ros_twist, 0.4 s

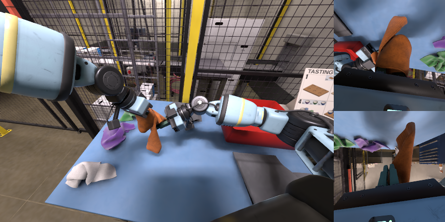R 528 -53 151, 7 90 -43, -98 -1 -17, 5. L 515 -34 218, 15 -48 -86, 74 63 -22, 14. Base. Head -14 40. Camera 196 -21 519, 74 -19 -65, -25 -97 0

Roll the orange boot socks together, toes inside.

right_twist: {linear: {x: 0.000, y: 0.000, z: 0.000}, angular: {x: 0.00, y: 0.00, z: 0.00}}
right_gripper: {position: 0.000}
left_twist: {linear: {x: 0.000, y: -0.001, z: 0.002}, angular: {x: 0.00, y: 0.00, z: 0.00}}
left_gripper: {position: 0.019}
cmd_vel: {linear: {x: 0.000, y: 0.000}, angular: {z: 0.000}}
head: {pan: 0.00, tilt: 0.00}
